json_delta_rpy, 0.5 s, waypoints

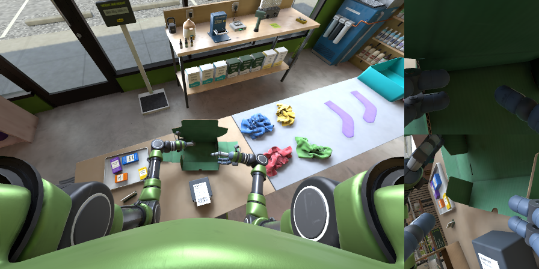R 387 -89 945, 18 83 -53, -11 -52 -85, 73, tips 0 -46 145, 12 45 146, -12 45 147. L 526 90 888, 56 -44 -70, -28 -90 34, 40, tips 0 29 130, 12 -28 130, -12 -27 130. Base. Head 0 60. Camera 97 0 1735, 50 0 -87, 0 -100 0

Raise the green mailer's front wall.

{"right": {"position": {"x": 26.2, "y": 2.9, "z": -3.4}, "rotation": {"roll": 2.9, "pitch": -0.4, "yaw": 0.2}, "index": {"index_x": 0.0, "index_y": -0.1, "index_z": 0.1}, "middle": {"middle_x": 0.0, "middle_y": 0.1, "middle_z": 0.0}}, "left": {"position": {"x": -0.4, "y": -0.9, "z": -5.5}, "rotation": {"roll": -0.9, "pitch": 0.4, "yaw": 0.0}, "grip": 0.33, "thumb": {"thumb_x": 0.0, "thumb_y": -0.3, "thumb_z": 0.3}, "index": {"index_x": 0.0, "index_y": -0.8, "index_z": 0.5}, "middle": {"middle_x": 0.0, "middle_y": -5.8, "middle_z": 2.8}}}
